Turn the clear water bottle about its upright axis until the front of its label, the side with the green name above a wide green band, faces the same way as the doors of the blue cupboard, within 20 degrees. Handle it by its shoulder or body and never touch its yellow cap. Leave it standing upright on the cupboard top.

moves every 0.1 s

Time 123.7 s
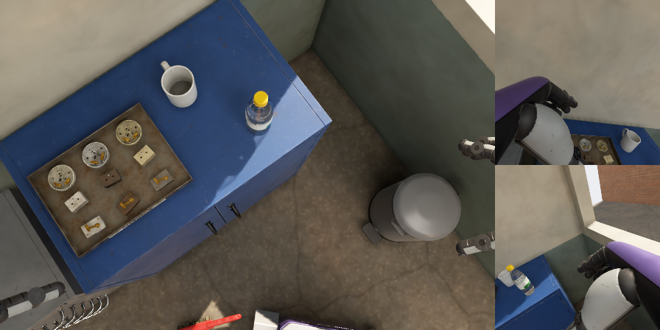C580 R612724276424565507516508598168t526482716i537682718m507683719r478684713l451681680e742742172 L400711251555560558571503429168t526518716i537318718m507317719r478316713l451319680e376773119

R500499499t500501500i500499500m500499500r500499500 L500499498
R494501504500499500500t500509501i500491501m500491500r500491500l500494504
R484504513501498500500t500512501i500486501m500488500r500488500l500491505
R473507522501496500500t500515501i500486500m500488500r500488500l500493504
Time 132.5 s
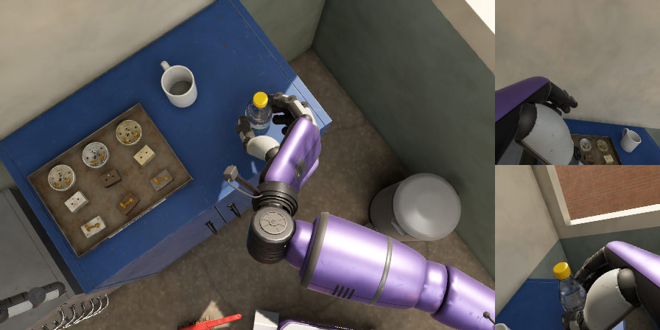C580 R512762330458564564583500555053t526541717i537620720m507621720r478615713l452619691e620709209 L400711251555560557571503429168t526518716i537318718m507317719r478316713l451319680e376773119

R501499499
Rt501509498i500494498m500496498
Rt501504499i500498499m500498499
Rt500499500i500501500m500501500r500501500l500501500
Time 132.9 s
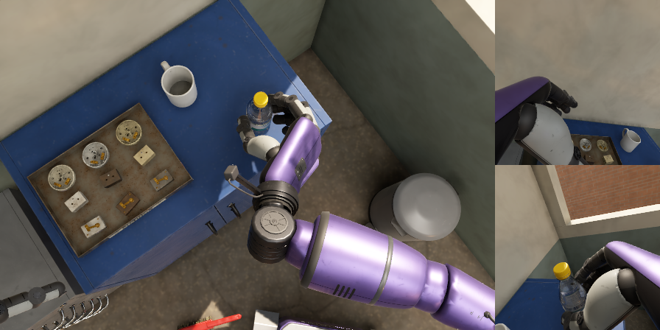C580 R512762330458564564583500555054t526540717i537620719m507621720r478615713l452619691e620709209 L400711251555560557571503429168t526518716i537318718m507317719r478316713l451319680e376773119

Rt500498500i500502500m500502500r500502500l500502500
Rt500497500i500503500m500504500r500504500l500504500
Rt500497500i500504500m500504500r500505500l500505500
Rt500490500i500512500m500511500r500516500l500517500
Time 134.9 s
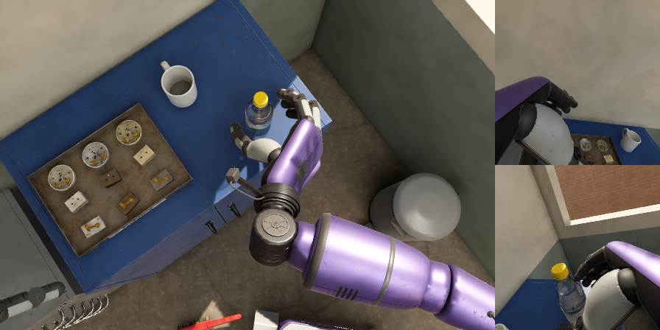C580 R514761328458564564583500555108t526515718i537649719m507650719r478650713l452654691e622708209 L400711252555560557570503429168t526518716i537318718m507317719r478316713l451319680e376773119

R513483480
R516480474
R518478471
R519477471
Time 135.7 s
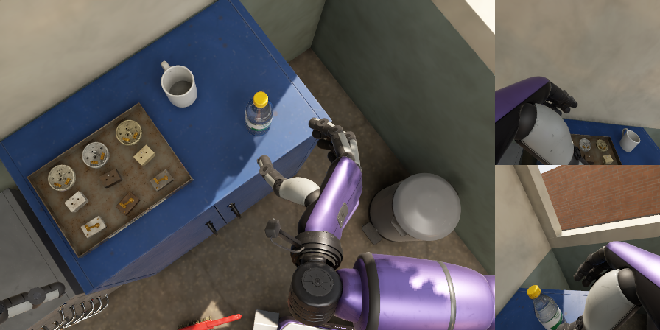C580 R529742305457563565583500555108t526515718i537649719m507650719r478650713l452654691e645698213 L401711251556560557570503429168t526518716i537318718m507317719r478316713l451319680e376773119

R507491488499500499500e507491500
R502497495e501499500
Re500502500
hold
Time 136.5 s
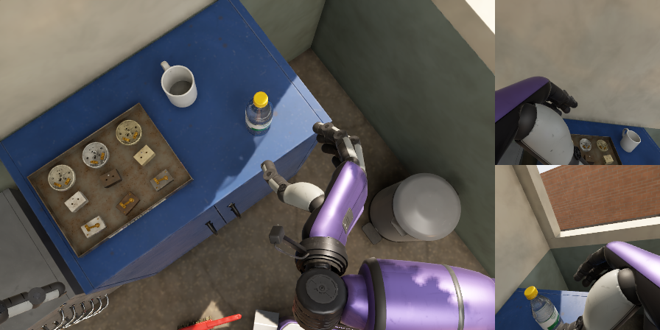C580 R530740303458564564583500555108t526515718i537649719m507650719r478650713l452654691e647693213 L400711251555560558571503429168t526518716i537318718m507317719r478316713l451319680e376773119

hold
hold
hold
hold
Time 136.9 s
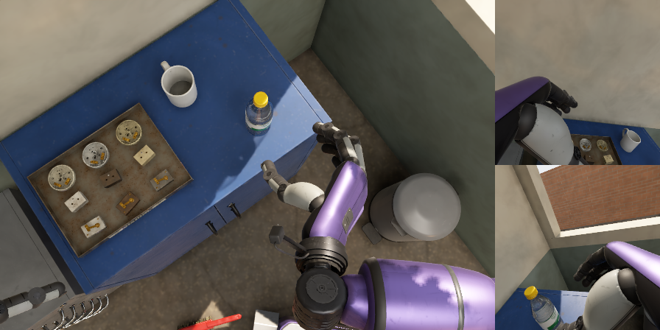C580 R530740303458564564583500555108t526515718i537649719m507650719r478650713l452654691e647693213 L400711251555560558571503429168t526518716i537318718m507317719r478316713l451319680e376773119

hold
hold
hold
hold
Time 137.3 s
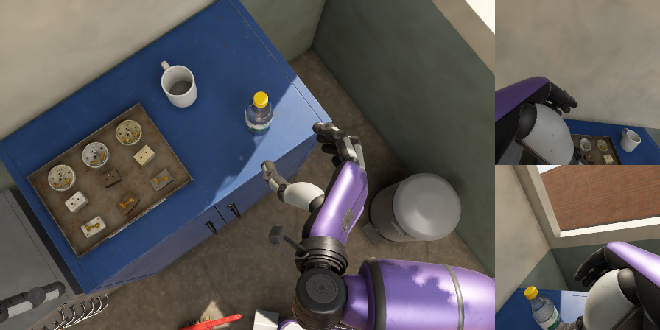C580 R530741303458564564583500555108t526515718i537649719m507650719r478650713l452654691e647693213 L400711251555560558571503429168t526518716i537318718m507317719r478316713l451319680e376773119

hold
hold
hold
hold
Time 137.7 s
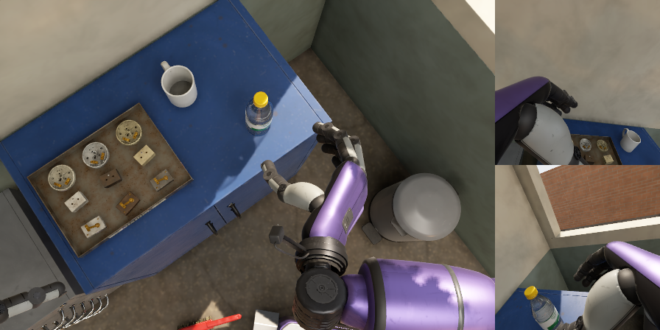C580 R530741303458564564583500555108t526515718i537649719m507650719r478650713l452654691e647693213 L400711251555560558571503429168t526518716i537318718m507317719r478316713l451319680e376773119

done
